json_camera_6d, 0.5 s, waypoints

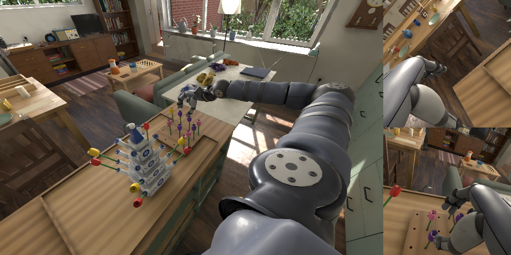R -36 -84 702, -42 69 59, -57 -71 41, 45, tips 15 17 124, 24 77 125, 6 77 125, -10 41 66, -22 39 59. L -553 153 200, 0 73 68, 72 48 -51, 96, tips 15 12 123, 21 -106 124, 4 -106 125, -13 -107 122, -28 -104 102. Base. Head -46 43. Camera 703, 0 -73 -68
{"right": {"position": [-0.036, -0.084, 0.702], "rotation": [-0.705, 0.167, -0.689, -0.573, -0.707, 0.414], "gripper": 0.045, "thumb": [0.015, 0.017, 0.124], "index": [0.024, 0.077, 0.125], "middle": [0.006, 0.077, 0.125], "ring": [-0.010, 0.041, 0.066], "little": [-0.022, 0.039, 0.059]}, "left": {"position": [-0.553, 0.153, 0.200], "rotation": [0.697, -0.489, 0.525, 0.717, 0.476, -0.508], "gripper": 0.096, "thumb": [0.015, 0.012, 0.123], "index": [0.021, -0.106, 0.124], "middle": [0.004, -0.106, 0.125], "ring": [-0.013, -0.107, 0.122], "little": [-0.028, -0.104, 0.102]}, "base": [0.000, 0.000, 0.000], "head": [-0.800, 0.751]}

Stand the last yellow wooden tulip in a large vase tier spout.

{"right": {"position": [-0.109, -0.140, 0.873], "rotation": [-0.906, 0.241, -0.348, -0.417, -0.646, 0.639], "gripper": 0.045, "thumb": [0.015, 0.017, 0.124], "index": [0.024, 0.076, 0.125], "middle": [0.006, 0.077, 0.125], "ring": [-0.010, 0.041, 0.066], "little": [-0.021, 0.039, 0.059]}, "left": {"position": [-0.553, 0.153, 0.201], "rotation": [0.697, -0.489, 0.524, 0.717, 0.476, -0.509], "gripper": 0.096, "thumb": [0.015, 0.012, 0.123], "index": [0.021, -0.106, 0.124], "middle": [0.004, -0.106, 0.125], "ring": [-0.013, -0.107, 0.122], "little": [-0.028, -0.104, 0.102]}, "base": [0.000, 0.000, 0.000], "head": [-0.798, 0.751]}
